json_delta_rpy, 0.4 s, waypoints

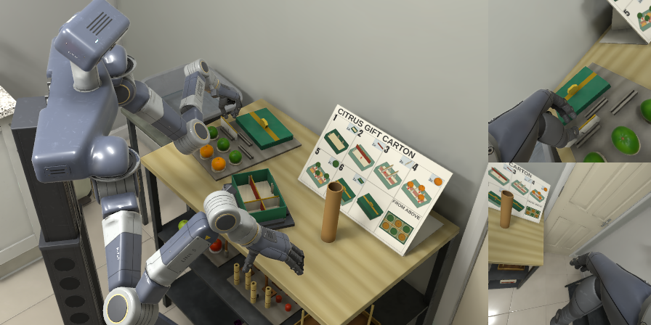R 422 -408 1241, 0 0 -100, 100 0 0, 96, tips 15 -12 123, 21 106 124, 4 106 125, -13 107 122, -28 104 102. L 449 517 1002, 0 -1 -100, -97 -23 0, 13, tips 16 -33 124, 23 -61 126, 6 -61 125, -10 -40 66, -21 -39 59. Base. Camera 215 -1300 2335, 12 75 -65, 99 -15 0

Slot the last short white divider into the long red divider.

{"right": {"position": {"x": 0.0, "y": 0.5, "z": 0.1}}, "left": {"position": {"x": -2.5, "y": 18.7, "z": -28.6}, "rotation": {"roll": 0.6, "pitch": 0.0, "yaw": 8.4}, "thumb": {"thumb_x": 0.0, "thumb_y": 0.1, "thumb_z": 0.0}, "index": {"index_x": 0.0, "index_y": 0.1, "index_z": 0.0}, "middle": {"middle_x": 0.0, "middle_y": -0.4, "middle_z": -0.2}, "ring": {"ring_x": 0.0, "ring_y": 0.0, "ring_z": -0.5}, "little": {"little_x": 0.2, "little_y": 0.1, "little_z": 0.1}}, "base": {"forward": -0.2, "left": 0.0, "turn_left": 0.0}}
